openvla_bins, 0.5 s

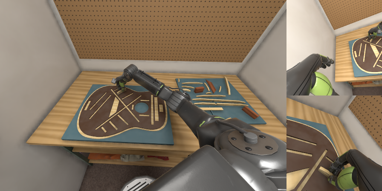R -155 -44 769, -4 70 71, -67 -55 50, 4, tips 15 37 125, 24 56 126, 7 55 126, -10 42 57, -22 42 52. L -425 26 179, 16 66 73, 33 66 -67, 96, tips 15 12 123, 21 -106 124, 4 -106 125, -13 -107 122, -28 -104 102. Base. Head -29 46. Camera 1434, 0 -70 -72

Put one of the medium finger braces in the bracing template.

128 131 131 128 128 128 0 128 128 128 128 128 128 128 128 128 128 128 128 128 128 128 128 128 128 128 128 128 255 128 128 128 128 128 128 128 128 128 128 128 128 128 128 128 128 128 128 128 128
